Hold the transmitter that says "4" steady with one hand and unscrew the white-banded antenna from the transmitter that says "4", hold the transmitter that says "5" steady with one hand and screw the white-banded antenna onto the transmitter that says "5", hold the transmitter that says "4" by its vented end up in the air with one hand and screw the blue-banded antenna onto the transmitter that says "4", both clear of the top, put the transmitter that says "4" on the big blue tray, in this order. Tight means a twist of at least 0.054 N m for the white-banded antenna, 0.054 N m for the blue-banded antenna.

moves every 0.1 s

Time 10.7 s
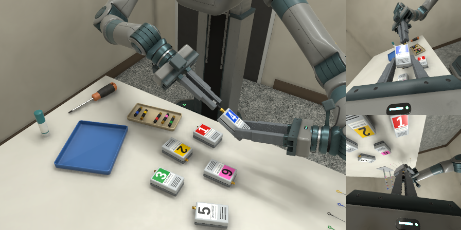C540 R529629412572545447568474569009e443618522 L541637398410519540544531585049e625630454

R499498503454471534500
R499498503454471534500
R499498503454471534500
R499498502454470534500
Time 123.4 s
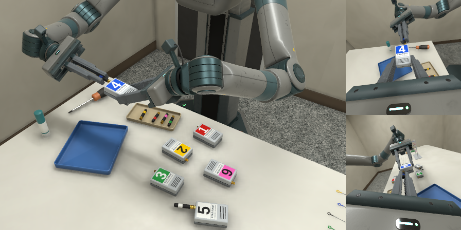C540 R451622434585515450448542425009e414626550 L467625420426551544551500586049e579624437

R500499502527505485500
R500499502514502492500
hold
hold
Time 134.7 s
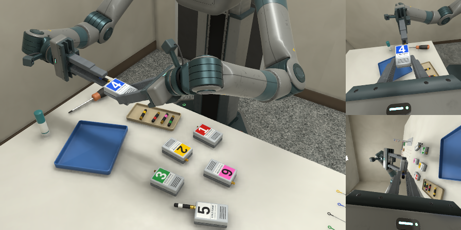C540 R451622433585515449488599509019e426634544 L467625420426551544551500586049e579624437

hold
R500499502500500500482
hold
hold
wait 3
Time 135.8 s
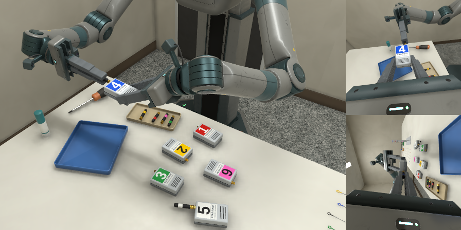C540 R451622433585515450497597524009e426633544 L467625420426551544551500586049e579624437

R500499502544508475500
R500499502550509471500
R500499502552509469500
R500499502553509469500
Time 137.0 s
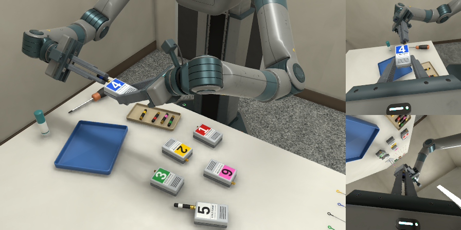C540 R451622433585515450545429555009e422632546 L467625420427552544552500586049e579624437

R501499502553509470500
R501499501553509470500
R501499502553510469500
R500499502553510469500
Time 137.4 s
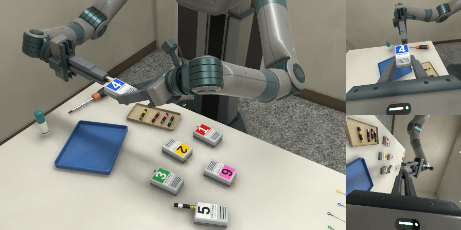C540 R452622433585515449513401493009e420631547 L467625420427551544552500586049e579624437

R500499502553509469500e497495499
R500499502553509469500
R501499501553509470500
R501499502553509470500
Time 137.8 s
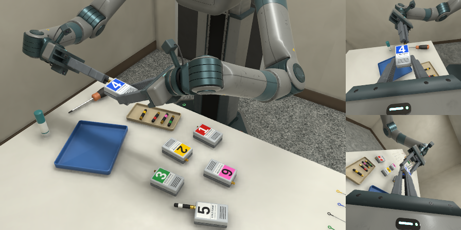C540 R452622433585515449469436430009e419630548 L467625420426551544552500586049e579624437

R500498502553509470500
R500499502553509469500e495493499
R500499502553509469500
R500499502554509469500
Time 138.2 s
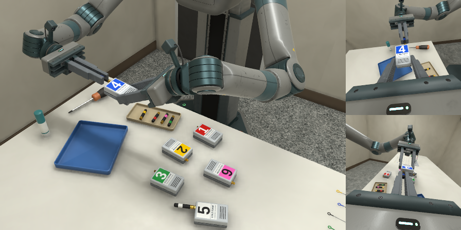C540 R451622433585515449449497414009e416628549 L467625420426551544551500586049e579624437

R500499502552509471500
R500499502544507475500
R500499502534506481500e498495498
R500499501520503489500
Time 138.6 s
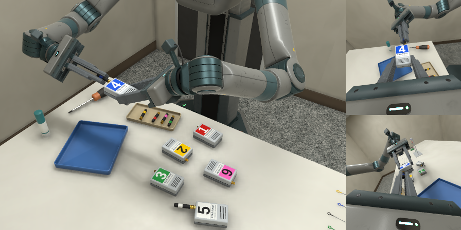C540 R451622433585515450451558435009e414625550 L467625420426551544551500586049e579624437

hold
hold
hold
R500499502491499506510
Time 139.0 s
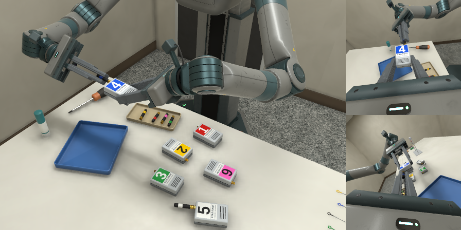C540 R451622433585515450453565440010e414625549 L467625420426551544551500586049e579624437

R500499502480497512500
R501499502466494520500
R501498502456492526500
R501499502450491529500
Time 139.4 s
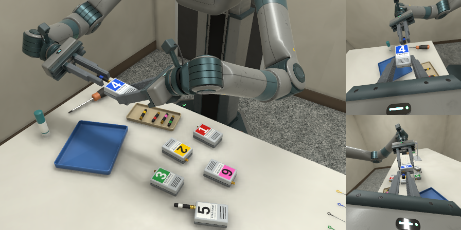C540 R452622433585515450447520417019e415626549 L467625420426551544551500586049e579624437

R500498502448491530500
R500499502447491531500
R499499501447491531500e510505494
R500499501447491531500
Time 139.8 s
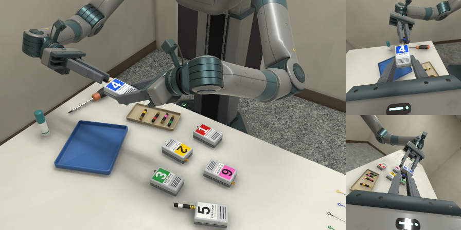C540 R451622433585515449464447423019e417628548 L467625420426551544551500586049e579624437

R500499501447490531500
R500498502447491531500
R500498502447491531500
R500499502447491531500
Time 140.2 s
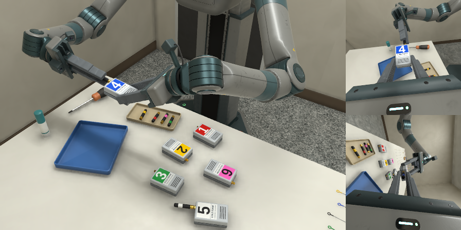C540 R451622433585515449501404472019e419630547 L467625420426551544551500586049e579624437

R501499502447490531500
R501499501447490531500e509502493
R500499501447490531500
R500499502447490531500
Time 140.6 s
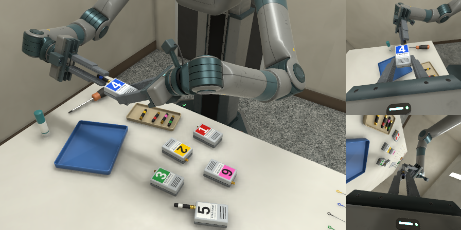C540 R452622433585515450534411530019e422631546 L467625420426551544551500586049e579624437

R500498502447491530500
R500498502447491530500
R500499502447490531500
R500499502447490531500
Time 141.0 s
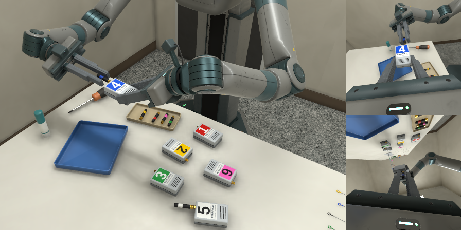C540 R452622433585515450553474581019e423632545 L467625420426551544551500586049e579624437

R500499502447490531500e507500494
R500498501447491531500
R500498501446491531500
R501499502447490531500
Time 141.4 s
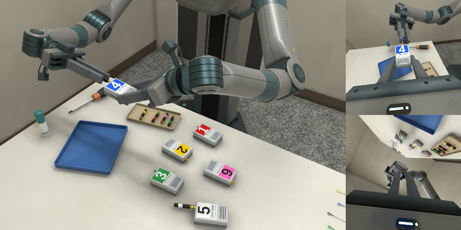C540 R451622433585515449541540582019e425633544 L467625420426551544551500586049e579624437

R500499502447490531500
R500499502447490531500
R500499501448491530500
R500499502456492526500e505500495
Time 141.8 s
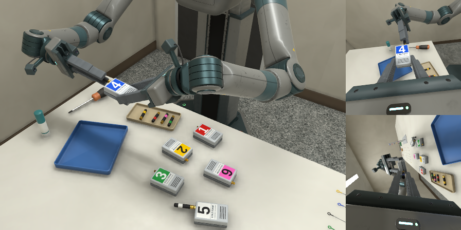C540 R452622433585515450502594533019e426633544 L467625420426551544551500586049e579624437

R500499502466494520500
R500498502480497511500
hold
R500499501498500501500
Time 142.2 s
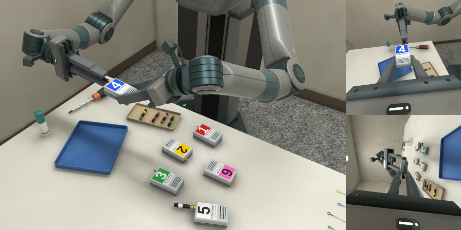C540 R451622433585515449488599509019e427634543 L467625420426551544551500586049e579624437

hold
hold
R501499502500500500493
hold
hold
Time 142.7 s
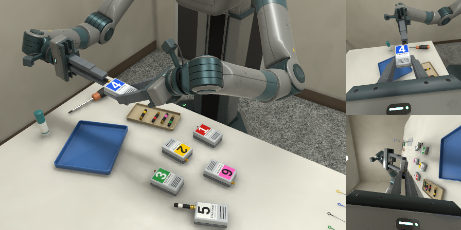C540 R452622433585515450488599510012e427634543 L467625420426551544551500586049e579624437

R500499502500500500496
hold
R500499502500500500497
hold
R500498502500500500497
R500498502502500499500
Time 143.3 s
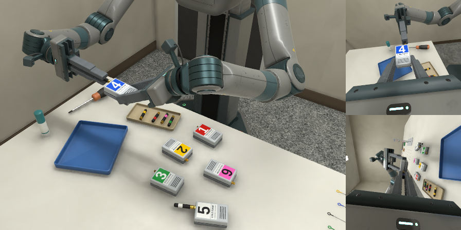C540 R452622433585515449488599510009e427634543 L467625420426551544551500586049e579624437

R500499502510501495500
R500499502520503488500
R500499502535506480500
R500499502547508473500
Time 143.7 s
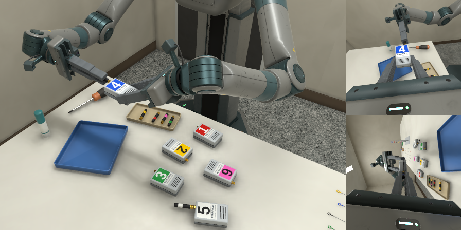C540 R452622433585515450502595531009e426634543 L467625420426551544551500586049e579624437

R500499502554509469500
R500499502556510467500e498496499
R500499502556510467500
R500499502556510467500
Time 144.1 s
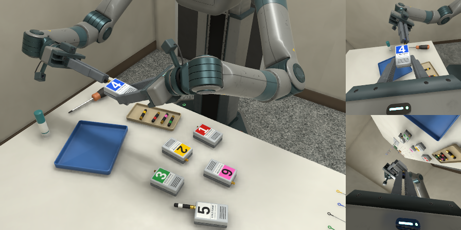C540 R452622433585515450539547579009e425633544 L467625420426552544551500586049e579624437

R500499502557510467500
R500499502557510467500
R500499502557510467500e497496499
R500499502556510467500
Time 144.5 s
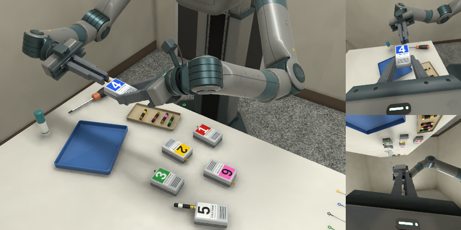C540 R452622433585515450553477582009e423632545 L467625420427552544552500586049e579624437

R500499502556510468500
R500499502557510468500
R500498502557510467500
R500499502557510467500e497496499
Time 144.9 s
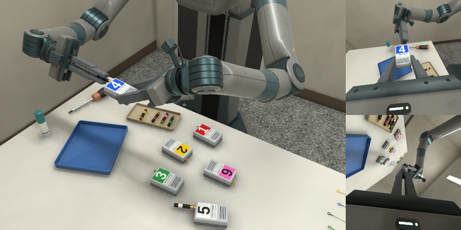C540 R452622433585515449532409527009e421631546 L467625420426551544552500586049e579624437

R500499502556510467500
R500499502556510467500
R500499502557510467500
R500499502557510467500
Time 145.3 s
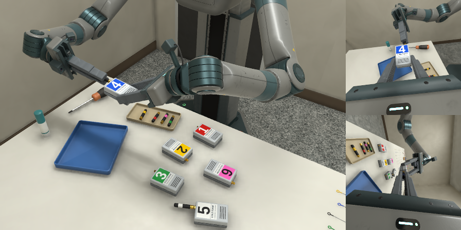C540 R452622433585515449491409459009e420631547 L467625420427551544552500586049e579624437

R500499502557510467500
R500499502556510468500e495494499
R500498502552509470500
R500499502548508473500
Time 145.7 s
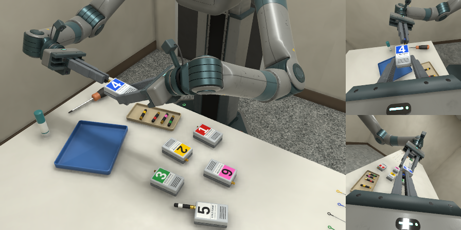C540 R452622433585515449456466417009e418629548 L467625420426551544552500586049e579624437

R500499502541507476500
R500499502536506480500
R500499502531505482500
R500498502528505484504 L500498501499499500500
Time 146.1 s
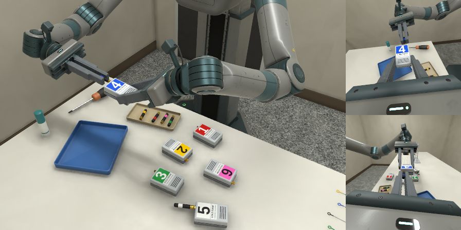C540 R452622433585515450447520417009e415627549 L467625420426551544551500586049e579624437

R500499502526505485500
R500499502525504486500
R500499502523504486500
R500499502521504488500
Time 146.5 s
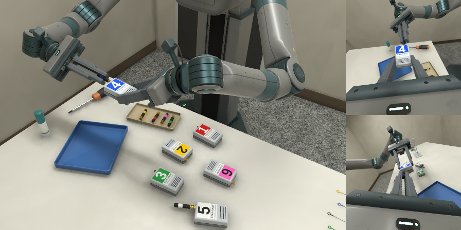C540 R452622433585516450450553432009e414626549 L467625420426552544551500586049e579624437

R500499502514503492500
R500498502507501496500
hold
hold
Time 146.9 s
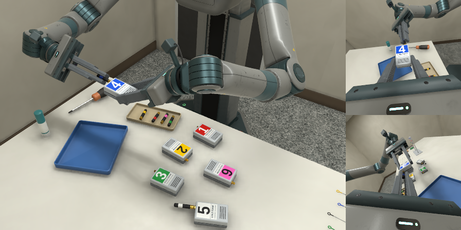C540 R452622433585515450453565440009e413625549 L467625420426552544551500586049e579624437

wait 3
R499498502
hold
hold
R500498502500501500510
hold
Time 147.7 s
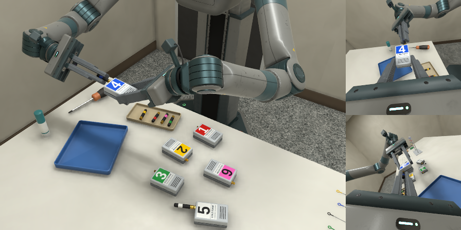C540 R452622433585516450453565440019e413625549 L467625420426551544551500586049e579624437

hold
hold
R495499505496499502500
R487497509489498506500e500501501
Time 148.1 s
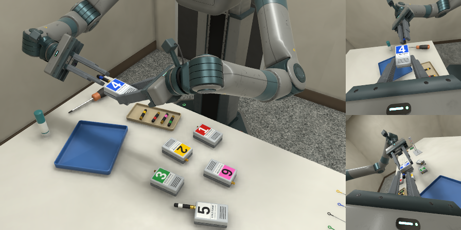C540 R451622434585516450452563439019e413625550 L467625420426552543551500586049e580624437

R479495514480496511504
R474494517471495517500
R475495516464493521510 L497502501500499499500
R481496513459493524500 L491507499499496498500
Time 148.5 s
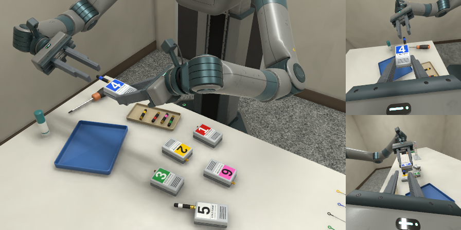C540 R442620439585516450447525419033e411625553 L466626420426552543550500587049e579624437

R487496509457492525511 L482516495498491496500
R490497508457492525500 L474525491497486494500
R490496507457492525511 L468531488496482493500
R491497508457492525500e504503497 L467533487497481493500
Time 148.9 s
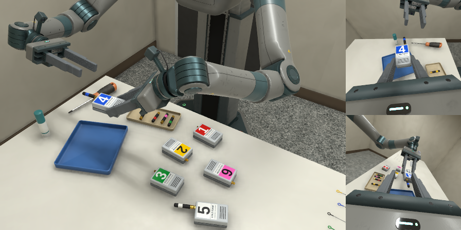C540 R439620441585516450455472415055e411626554 L458634417425558531538500593049e576626438

R490497507457493525511 L471529488497482494500
R491497507457493525500 L477523491498485496500
R491497507458493524510 L486514495498490497500
R491497508460492523500 L493506498499495499500
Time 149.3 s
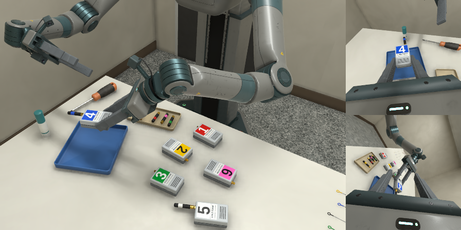C540 R434619444585515449483417446076e411627554 L449643413424564514519501598049e572629440

R493498507465493520504 L498501500
R494497505472495516500
R497498503482497511500
hold
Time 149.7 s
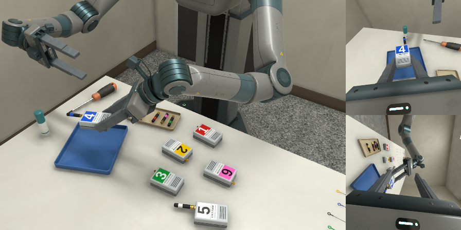C540 R433618445585515450501404473080e411627554 L449644413424564513518501598049e572629440

hold
R500499502
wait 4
R501499501
hold
hold
L500508502
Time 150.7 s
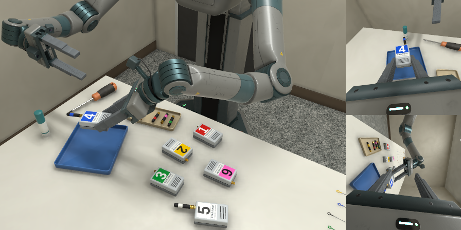C540 R432618445585515450503403475080e411627554 L449644413424564514518501598049e572629440

L501518502
L501532502
L501539501e502514510
L501542501
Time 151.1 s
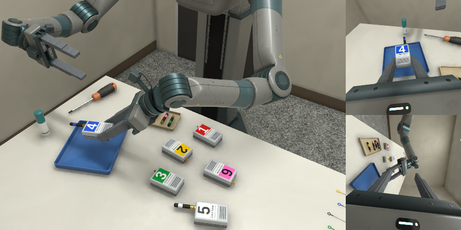C540 R432618445585515450503403475080e411627554 L449655413424564514518501598049e573633443

L501539500
L501531501
L501522501
R500499501 L501511501
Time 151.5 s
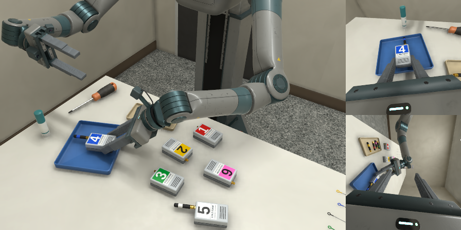C540 R432618445585515450503403475080e411627554 L449667413424564514518501598049e573638446

L500504501500500500519
hold
hold
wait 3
L501487502
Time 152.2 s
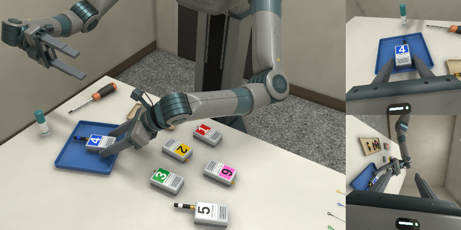C540 R432618445585515450503403475080e411627554 L449667413424564514518501598068e573638446

L503474502500500500504
R501499502 L507457501
L512447499500500500513
L520444497
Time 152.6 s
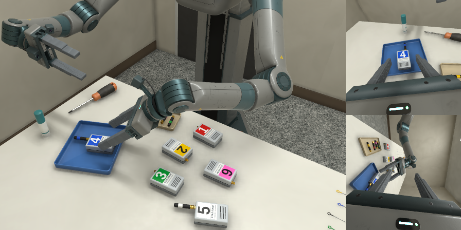C540 R432618445585515450503403475080e411627554 L450657413424564514518501598084e575634443

L525447497500500500506
L525458497
L519469498
L511483500
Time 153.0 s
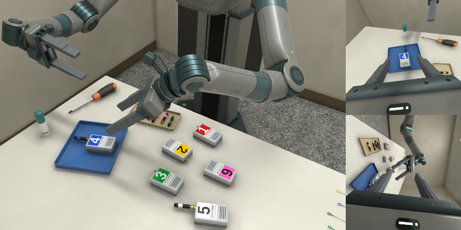C540 R433618445585515450503403475080e411627554 L459639411424564513518501598090e581627439

hold
L501497501
hold
hold
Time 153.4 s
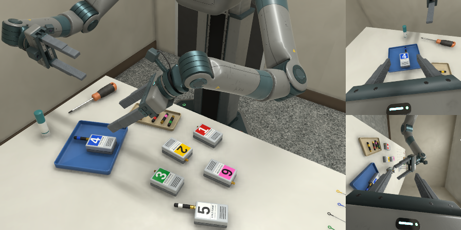C540 R432619445585515450503403475080e411627554 L460637411424564513518501598090e582627439

L500499502
hold
hold
hold
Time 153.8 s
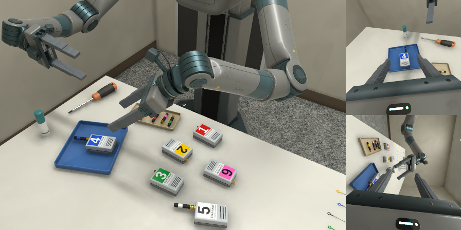C540 R433618445585515450503403475080e411627554 L461637411424564514518501598090e582627439

hold
hold
hold
hold
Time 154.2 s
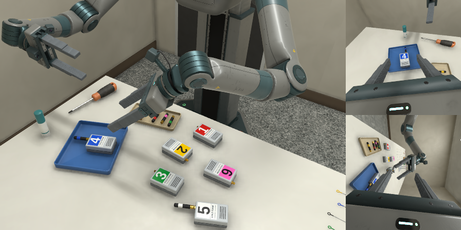C540 R433618445585515450503403475080e411627554 L460637411424564514518501598090e582627439

done
